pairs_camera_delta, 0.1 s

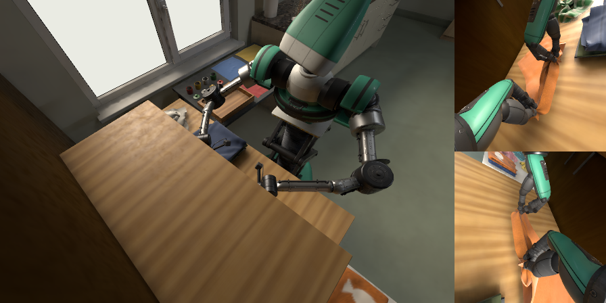R -55 147 945, 6 58 81, 21 79 -58, 0, tips 14 36 125, 22 51 126, 3 52 126, -11 44 120, -28 48 109. L 53 232 871, 6 58 81, 100 -10 0, 0, tips 14 -39 125, 22 -50 125, 5 -50 125, -12 -47 122, -28 -49 109. Base. Camera 949, -6 -58 -81

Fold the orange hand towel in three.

R: position x=+4 y=+0 z=-3 rotation rx=+0.1 ry=+0.1 rz=+0.5 grip=-1 thumb thumb_x=+8 thumb_y=+49 thumb_z=-29 index index_x=-4 index_y=-27 index_z=-15 middle middle_x=+3 middle_y=-15 middle_z=-8 ring ring_x=+0 ring_y=-2 ring_z=-1 little little_x=+0 little_y=+0 little_z=+0 | L: position x=+4 y=+1 z=-2 rotation rx=+0.1 ry=-0.3 rz=+0.2 thumb thumb_x=+7 thumb_y=-45 thumb_z=-28 index index_x=-4 index_y=+26 index_z=-14 middle middle_x=+0 middle_y=+13 middle_z=-7 ring ring_x=+0 ring_y=+0 ring_z=+0 little little_x=+0 little_y=+0 little_z=+0 | base forward=-12 left=+29 turn_left=+0.1
